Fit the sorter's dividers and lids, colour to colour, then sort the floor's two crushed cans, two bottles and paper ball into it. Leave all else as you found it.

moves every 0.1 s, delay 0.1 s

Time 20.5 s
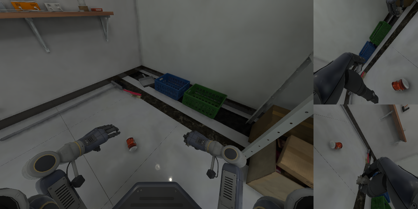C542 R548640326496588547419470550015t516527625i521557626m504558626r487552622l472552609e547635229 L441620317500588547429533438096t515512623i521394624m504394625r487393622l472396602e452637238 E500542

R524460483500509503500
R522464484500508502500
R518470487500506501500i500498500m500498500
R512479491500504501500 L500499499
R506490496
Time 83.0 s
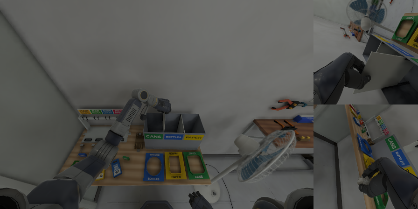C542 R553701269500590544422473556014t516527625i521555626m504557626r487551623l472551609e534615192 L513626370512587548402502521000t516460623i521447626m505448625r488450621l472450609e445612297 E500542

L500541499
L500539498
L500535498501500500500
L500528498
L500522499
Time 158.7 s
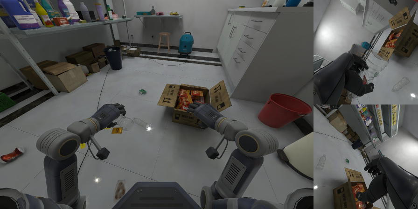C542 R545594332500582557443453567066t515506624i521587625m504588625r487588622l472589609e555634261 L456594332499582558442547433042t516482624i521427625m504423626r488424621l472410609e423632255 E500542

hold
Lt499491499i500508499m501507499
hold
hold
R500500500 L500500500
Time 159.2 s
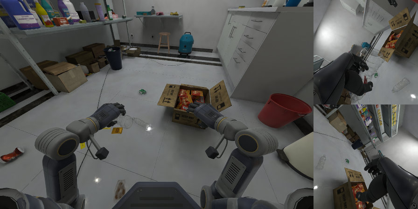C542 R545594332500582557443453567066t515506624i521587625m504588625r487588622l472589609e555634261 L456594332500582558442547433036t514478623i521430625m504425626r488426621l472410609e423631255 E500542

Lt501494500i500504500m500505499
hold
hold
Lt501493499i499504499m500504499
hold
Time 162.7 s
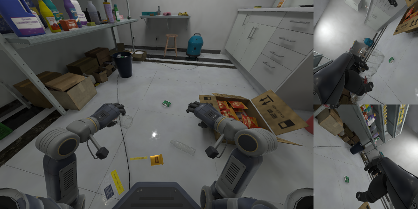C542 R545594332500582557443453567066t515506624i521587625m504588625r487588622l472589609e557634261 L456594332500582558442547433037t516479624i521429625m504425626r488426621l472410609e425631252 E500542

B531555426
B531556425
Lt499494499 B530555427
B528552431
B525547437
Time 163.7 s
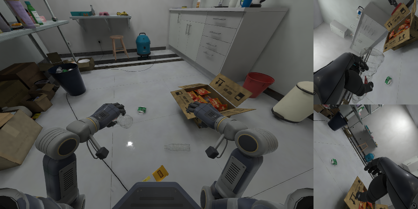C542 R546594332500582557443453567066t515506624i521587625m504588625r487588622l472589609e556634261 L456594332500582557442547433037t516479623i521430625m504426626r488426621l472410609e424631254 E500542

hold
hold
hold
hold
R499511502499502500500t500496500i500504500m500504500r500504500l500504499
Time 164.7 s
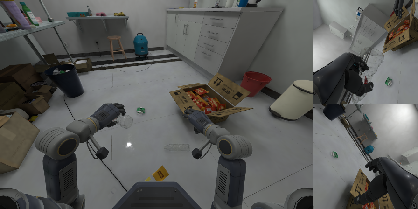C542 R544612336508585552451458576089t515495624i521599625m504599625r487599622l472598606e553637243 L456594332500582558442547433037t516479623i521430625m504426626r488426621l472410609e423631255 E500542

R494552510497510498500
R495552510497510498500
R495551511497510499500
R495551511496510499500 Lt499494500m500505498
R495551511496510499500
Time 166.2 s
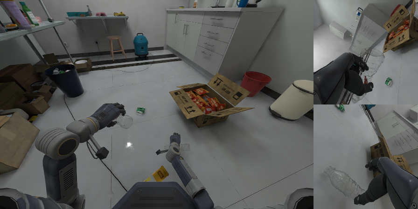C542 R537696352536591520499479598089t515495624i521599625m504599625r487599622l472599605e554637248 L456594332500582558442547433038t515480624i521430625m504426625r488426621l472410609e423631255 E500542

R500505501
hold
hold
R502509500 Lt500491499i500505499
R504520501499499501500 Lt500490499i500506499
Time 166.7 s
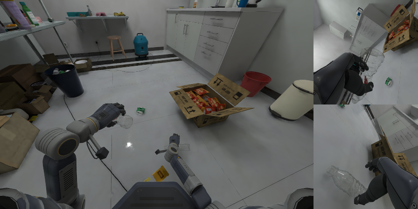C542 R537698353536591520500479598089t515495624i521599625m504599625r487599622l472599605e553636249 L456594332500582558442547433037t515480624i521430625m504426625r488426621l472410609e423631255 E500542

R505526503 Lt500489499m500506499
R505527503 Lt500494500i500504500m500505499
R504524502 Li500504499
R503520502
R503516501
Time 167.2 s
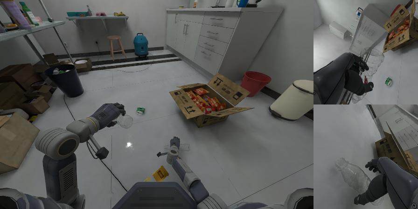C542 R540712354535592519500480598089t515495624i521599625m504599625r487599622l472599605e553636254 L456594332500582558442547433037t515480624i521430625m504425625r488426621l472410609e423631255 E500542

R503513501
hold
R500501500
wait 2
Rt501506500i500495500m500495500r500495500l500496502
hold
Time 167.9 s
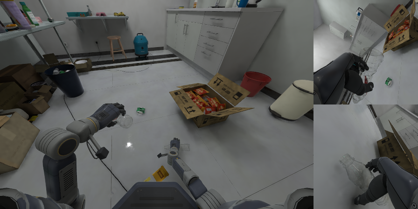C542 R540717355535592519500480598090t514494624i521599625m504599625r487599622l472599605e552635258 L456594332500582558442547433038t515480624i521430625m504425625r488426621l472410609e423631255 E500542

R501500500i500495500m500495500r500495500l500496502
Rt501507501i500495500m500495500r500495500l500496502
Rt501508501i500495500m500495500r500495500l500496502
Ri500495500m500495500r500495500l500496502
Ri500495500m500495500r500495500l500496501
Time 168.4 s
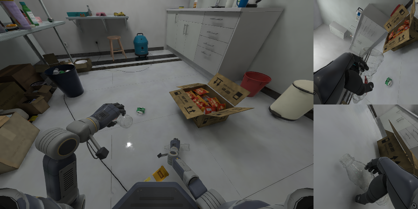C542 R541717354535592519500480598075t513500624i521590625m504591625r487591622l472593608e552635258 L456594332500582558442547433038t515480624i521430625m504425625r488426621l472410609e423631255 E500542

Rt501504500i500495500m500495500r500495500l500495501
Rt501504500i500495500m500495500r500495500l500495500
Ri500495500m500495500r500495500l500495500
Rt501504500i500495500m500495500r500495500l500496500
Rt501504500i500495500m500495500r500495500l500495500
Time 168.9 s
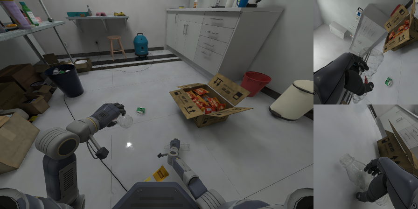C542 R541717354535592519500480598062t514506624i521583625m504584625r488584622l473584609e552635258 L456594332500582558442547433038t515480624i521430625m504425625r488426621l472410609e423631255 E500542

Rt501504500i500495500m500495500r500495500l500495500
Rt500505500i500495500m500495500r500495500l500496500
Rt500505500i500495500m500495500r500495500l500496500
Rt499500500i500495500m500495500r500498500l500496500
Rt500503500i500499500m500499500l500495500
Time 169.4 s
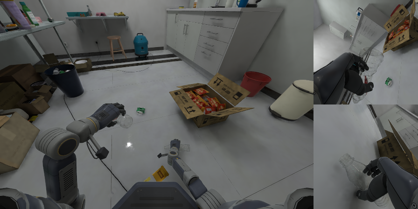C542 R541717354535592519500480598051t515511624i521576626m504577625r487577622l472578609e552635258 L456594332500582558442547433038t515480624i521430625m504425625r488426621l472410609e423631255 E500542

Rt500510499i500497499m500499499r500499500l500497500
Rt501517499i500495499m500499499r500498500
Ri500493499m500497499
Rt500514499i499491499m500494499r500497499l500498500
Ri499489498m500492498r500496499l500497500
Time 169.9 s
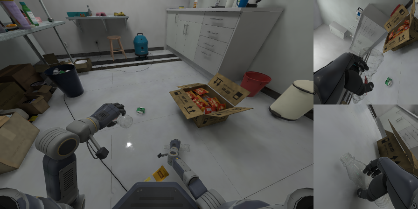C542 R541717354535592519500480598045t516516624i521575625m504577625r487577622l472573609e552635258 L456594332500582558442547433038t515480624i521430625m504425625r488426621l472410609e423631255 E500542

hold
Rm500494499
Rt500512498
hold
R500498500
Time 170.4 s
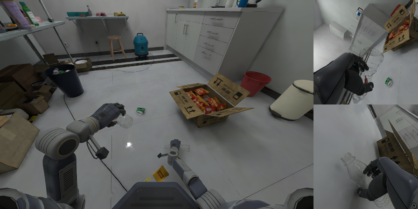C542 R541717354535592519500480598042t516517624i521573625m504574625r487575621l472570609e552635258 L456594332500582558442547433038t515480624i521430625m504425625r488426621l472410609e423631255 E500542

R500488500
R500477500
R500465500
R500456499t499512499i500492499r501497500
R501451496501498500500
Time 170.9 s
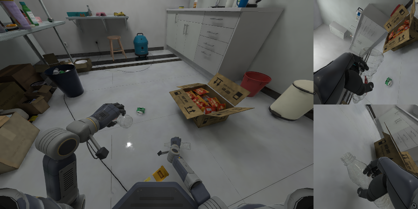C542 R540705354535592519500480598042t516516624i521573625m504574625r487575621l472570609e553636252 L456594332500582558442547433038t515480624i521430625m504425625r488426621l472410609e423631255 E500542

R502450494502496500500
R502449492503493501500
R503449490504491501500
R503449488504490501500
R503449488504490501500
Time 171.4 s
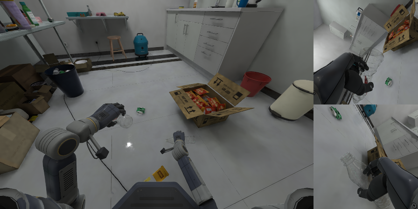C542 R541677350531591528489475596042t515516624i521573625m504574625r488575622l472570609e554637238 L456594332500582558442547433038t515480624i521430625m504425625r488426621l472410609e423631255 E500542

R504449488504490500500
R504449488504490500500
R503449488504490501500
R503450488504490501500
R504450488504490501500
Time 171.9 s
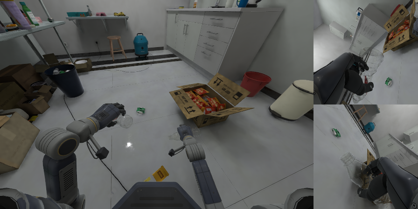C542 R543649344523589540471467590042t515516624i521573625m504574625r488575622l472570609e554636229 L456594332500582558442547433038t515480624i521430625m504425625r488426621l472410609e423631255 E500542

R504450488504490501500
R503450488504490501500
R503450488504490501500
R504450488504490502500
R504450488504490502500
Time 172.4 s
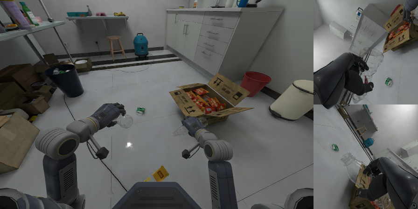C542 R544621338512586550455459580042t515516624i521573625m504574625r488575622l472570609e553636232 L456594332500582558442547433038t515480624i521430625m504425625r488426621l472410609e423631255 E500542

R503452488504490501500
R503455489503491501500
R503461491502493501500
R502470493502494501500
R502483496
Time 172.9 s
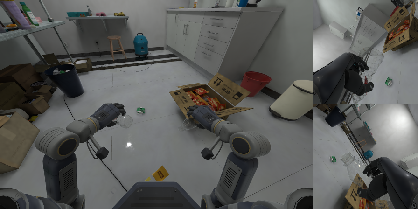C542 R545596332502582557444453568042t515516624i521573625m504574625r488575622l472570609e554636255 L456594332500582558442547433038t515480624i521430625m504425625r488426621l472410609e423631255 E500542

hold
R500500499500500500500t498512499m501495499r500496499
hold
R500499500
R500498500 L500498499
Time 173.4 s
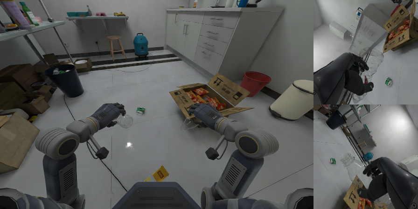C542 R546594331500582558442453567042t514516624i521572625m504574625r488575622l472570609e556634260 L456594332500582558442547433038t515480624i521430625m504425625r488426621l472410609e423631255 E500542

R500495500e501495499 L500495499e500495500
R500491499t500513498e501491498 L500491500e501491499
R500488499e500488498 L500488500e501489499
R500486500e499486499 L500486499t500492499i499503500m501505499e501486500
R500483500e499483499 L501482499e501483500
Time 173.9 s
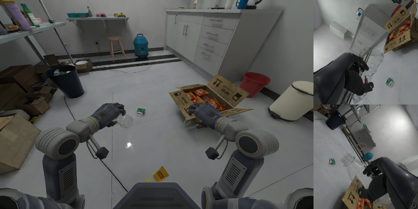C542 R545594331500582558443453567042t514516624i521572625m504574625r488575622l472570609e556635261 L456594332500582558442547433038t515480624i521430625m504425625r488426621l472410609e423632255 E500542

R500480499e500480500 L501479499e500480500
R500477499e501479503 L500477500e497478502
R500474499e502478507 L500475500e494476506
R500475500e502478507 L500475499e494476506
R500479500t501512499e500479502 L500478499e498479502
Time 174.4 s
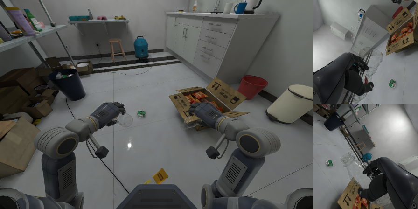C542 R545592331500582558443453567042t514516624i521572625m504574625r488575622l472570609e556635262 L456592332500582558442547433037t515479624i521429625m505425626r488426621l472410609e421631257 E500542

R500481499e499480499 L500480499e502481499
R500480499e500480498 L500481499e502481498
R501480499e500480499 L500480499e501480499
R501479499e500480500 L500479500e500480500
R500479499e500479501 L500479500e499479501
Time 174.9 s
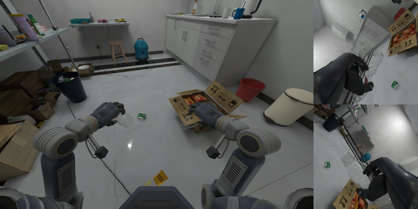C542 R546592331500582558443453567042t515516624i521572625m504574625r488575622l472570609e556635263 L456592332500582558442547433037t515479624i521429625m505425626r488426621l472410609e421631257 E500542

R500480500e500480500 L500480499e501480499
R500479500e500480501 L500479499e500480500
R500479499e500480500 L500479499e500480500
R500480499e500480498 L500480500e501481499
R500479499e500480500 L500479500e500480500
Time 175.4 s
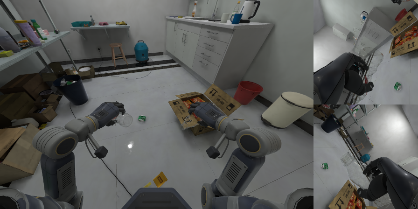C542 R546592331500582558443453567042t515516624i521572625m504574625r488575622l472570609e556635263 L456592332500582558442547433037t515479624i521429625m505425626r488426621l472410609e420631257 E500542

R500479499e500480500 L500479499e500480500
R500480500e500480499 L500480499e501481499
R500479500e500480501 L500479499e499480501
R500479499e500480502 L500479499e499479501
R500480499e500480500 L501480499e500480500
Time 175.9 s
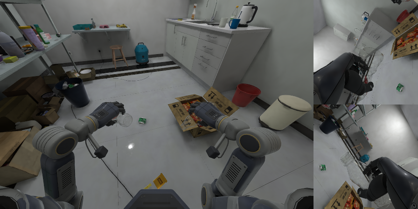C542 R545592332500582558443453567042t515516624i521572625m504574625r488575622l472570609e557635263 L456592332500582558442547433037t515479624i521429625m505425626r488426621l472410609e420631257 E500542

R500480499e500480499 L501480499e501481499
R500480499e500480498 L500480499e501481499
R500481499e499480498 L500480500e502481499
R501479499e500480500 L500479500e500480500
R501479499e500480500 L500480499e500480499
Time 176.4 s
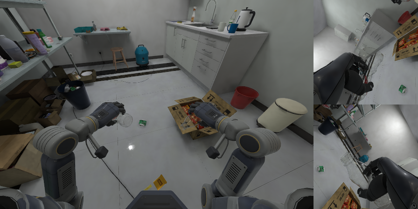C542 R545592331500582558443453567042t515516624i521572625m504574625r488575622l472570609e556635263 L456592332500582558442547433037t515479624i521429625m505425626r488426621l472410609e421631257 E500542

R500479499e500480501 L500479499e499480500
R500480499e500480499 L500480499e500480500
R500480500e500480500 L500480499e500480500
R500479500e500480501 L500479499e500480501
R500479499e500480501 L500479499e500480501
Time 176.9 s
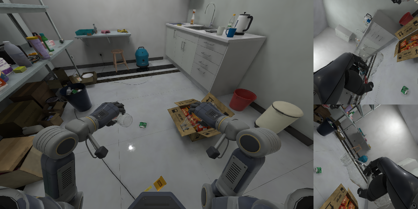C542 R546592332500582558443453567042t515516624i521572625m504574625r488575622l472570609e556635263 L456592332500582558442547433037t515479624i521429625m505425626r488426621l472410609e421631257 E500542

R500480499e500480499 L500480499e500480500
R500481499e500481498 L500480499e501481499
R500480499e500480499 L501480499e500480500
R500480499e500480500 L501480499e500480500
R500480499e499480499 L500480499e501481500
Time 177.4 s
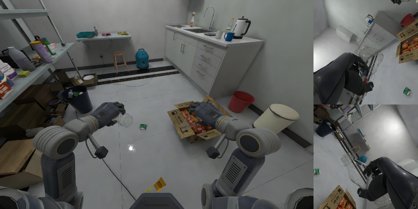C542 R545592331500582558443453567042t515516624i521572625m504574625r488575622l472570609e556635263 L456592332500582558442547433037t515479624i521429625m505425626r488426621l472410609e421631257 E500542

R500479499e500480501 L500479499e500480501
R501479499e500480501 L500479499e499479501
R501480499e500480500 L500480500e500480500
R500482499e499481497 L500482499e503482498
R500484499e499482493 L500484499e506484494
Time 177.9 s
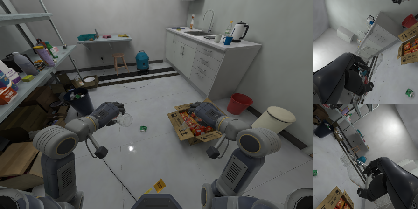C542 R546592331500582558443453567042t515516624i521572625m504574625r488575622l472570609e556635263 L456592332500582558442547433037t515479624i521429625m505425626r488426621l472410609e421631257 E500542

R500487499e498485491 L500487499e507486493
R500491499e499490495 L500491499e504490496
R500495499e500495499 L500494499e500495500
Re500498501 Le498498502
hold
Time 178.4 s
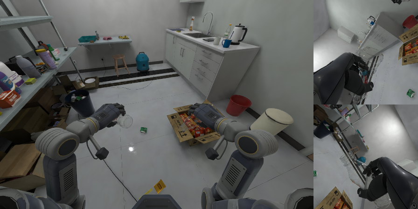C542 R545594331500582558443453567042t515516624i521572625m504574625r488575622l472570609e556635260 L456594332500582558442547433037t515479624i521429625m505425626r488426621l472410609e423632254 E500542

R500498499
hold
hold
hold
B502498497
B506495490
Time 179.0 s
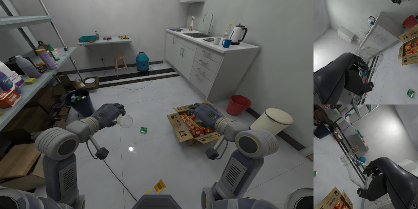C542 R545594331500582558443453567042t515516624i521572625m504574625r488575622l472570609e556634260 L456594332500582558442547433037t515479624i521429625m505425626r488426621l472410609e423631255 E500542

B510491483
B515487476
B519483470
R502500500 L502499500 B522480463
B525477457
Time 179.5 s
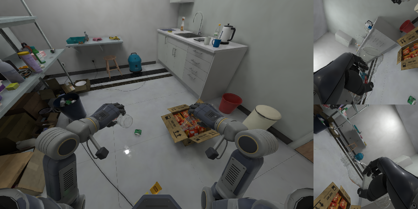C542 R546594332500582558443453567042t515516624i521572625m504574625r488575622l472570609e556634261 L456594332500582558442547433037t515479624i521429625m505425626r488426621l472410609e423631255 E500542

B529473452
B532470447
B535467441
B537465436
B539462432
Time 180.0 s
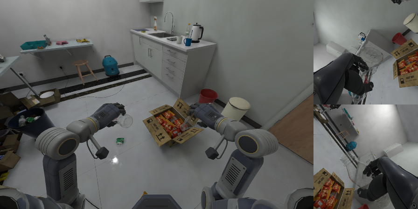C542 R546594332500582558443453567042t515516624i521572625m504574625r488575622l472570609e556634260 L456594332500582558442547433037t515479624i521429625m505425626r488426621l472410609e423631255 E500542

B541460428
B544458425
B545457423
B546455421
B547454419
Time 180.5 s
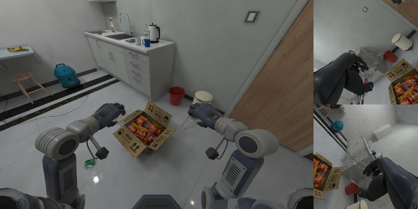C542 R546594331500582558443453567042t515516624i521572625m504574625r488575622l472570609e556634260 L456594332500582558442547433037t515479624i521429625m505425626r488426621l472410609e423631255 E500542

B547454418
B547454418
B547453418
B547454418
B546455420
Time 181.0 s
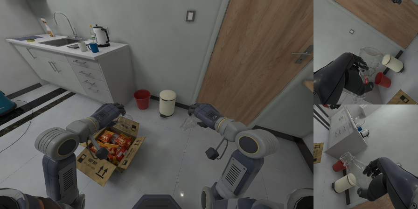C542 R546594331500582558443453567042t515516624i521572625m504574625r488575622l472570609e556634260 L456594332500582558442547433037t515479624i521429625m505425626r488426621l472410609e423631255 E500542

B545456422
B544457425
B542460428
B540462431
B537464435
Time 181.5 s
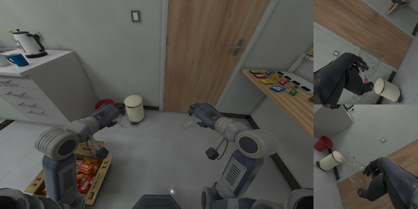C542 R545594331500582558443453567042t515516624i521572625m504574625r488575622l472570609e556634260 L456594332500582558442547433037t515479624i521429625m505425626r488426621l472410609e423631254 E500542

B535466440
B532470445
B530473450
B526476456
B523479462
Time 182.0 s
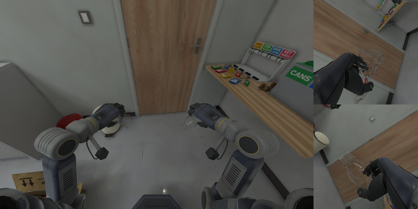C542 R545594331500582558443453567042t515516624i521572625m504574625r488575622l472570609e556634260 L456594332500582558442547433037t515479624i521429625m505425626r488426621l472410609e422631254 E500542

B519483468
B515487475
B511491482
B507494489
B504497494
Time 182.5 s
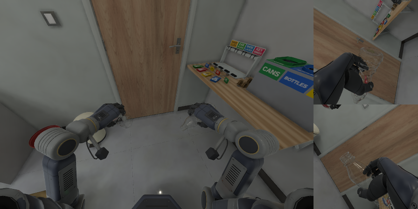C542 R545594331500582558443453567042t515516624i521572625m504574625r488575622l472570609e555634260 L456594332500582558442547433037t515479624i521429625m505425626r488426621l472410609e422631254 E500542

B505501493
B512506485
B521510473
B531513460
B539516450
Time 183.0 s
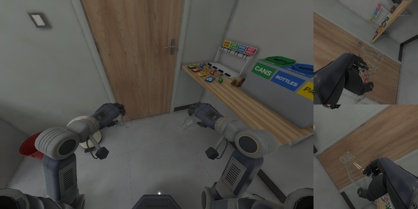C542 R545594332500581558443453567042t515516624i521572625m504574625r488575622l472570609e556635262 L456594332500581558442547433037t515479624i521429625m505425626r488426621l472410609e422631256 E500542

B546518441
B551520435
B555521429
B558522426
B559522425
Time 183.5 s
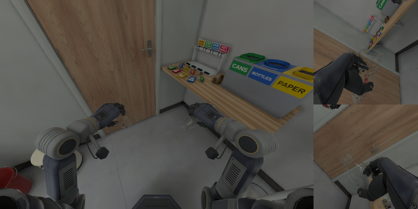C542 R546594332500582558443453567042t515516624i521572625m504574625r488575622l472570609e556634261 L456594332500582558442547433037t515479624i521429625m505425626r488426621l472410609e423631255 E500542

B558522426
B556521428
B552520433
B547518440
B540516448
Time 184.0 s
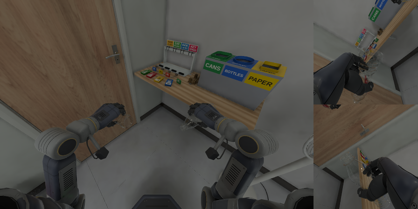C542 R546594331500582558443453567042t515516624i521572625m504574625r488575622l472570609e556634260 L456594332500582557442547433037t515479624i521429625m505425626r488426621l472410609e423631255 E500542

B532513458
Rt501513498i501493498m499495498r500497500 B523510469
B515507480
hold
hold
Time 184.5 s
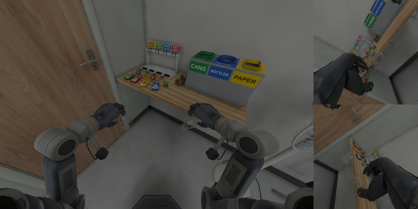C542 R546594331500582558443453567042t516516624i522572625m504574625r487575622l472570609e556634259 L456594331500582557442547433037t515479624i521429625m505425626r488426621l472410609e423631254 E500542

hold
hold
hold
hold
Rt499512499m500496499r500496499 Lt500494499i500505499m500505499
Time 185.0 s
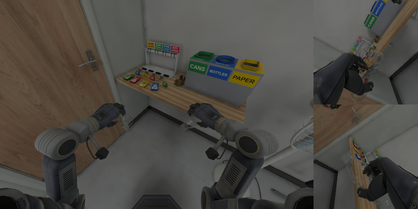C542 R546594332500582558443453567042t516516624i522572625m503574625r487574622l472570609e556634260 L456594332500582558442547433037t515479624i521429625m505425626r488426621l472410609e423631255 E500542

hold
hold
B502501497
B509505488
B519510476
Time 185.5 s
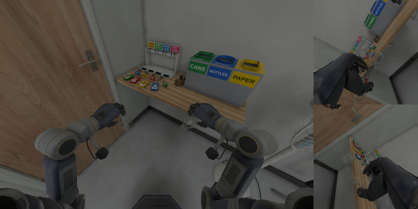C542 R545594332500582558443453567042t516516624i522572625m503574625r487574622l472570609e556634261 L456594332500582558442547433037t515479624i521430625m504425626r488426621l472410609e423631255 E500542

B529514463
B537518452
B544521443
B550523435
B555524430
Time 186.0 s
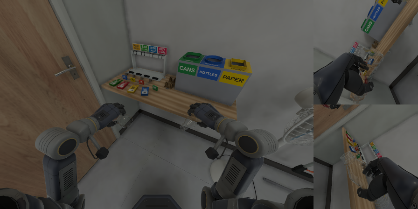C542 R546594332500582558443453567042t516516624i522572625m503574625r487574622l472570609e556634261 L456594332500582558442547433037t515479624i521430625m504425626r488426621l472410609e423631255 E500542

B557525427
B557526426
Rt498513498r500497499 B556526427
B553524431
B549522437
